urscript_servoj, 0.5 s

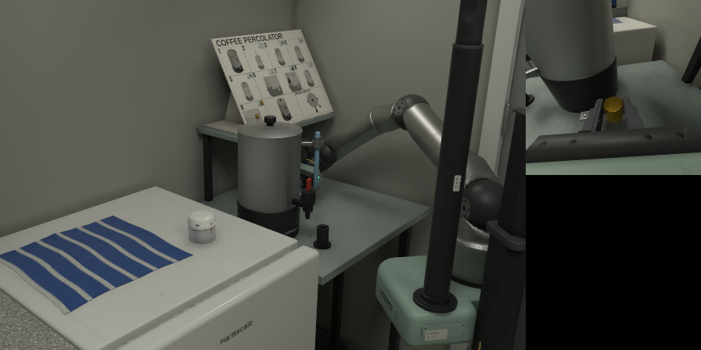R joints -3 66 25 68 43 79 54, 548 360 61, -53 77 -35, 82 57 0, 31. Torso joints 396. Base. Camera -1017 660 686, 93 -14 -34, -15 -99 1
servoj([-0.0579, 1.1446, 0.4395, 1.1814, 0.7577, 1.3741, 0.9429])
rq_move(184)
set_torso([0.396])
set_base([0.000, 0.000, 0.0000])

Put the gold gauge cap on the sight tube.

servoj([0.0537, 0.8951, 0.4612, 1.3939, 0.7449, 1.4824, 0.9418])
rq_move(255)
set_base([0.000, 0.000, 0.0002])
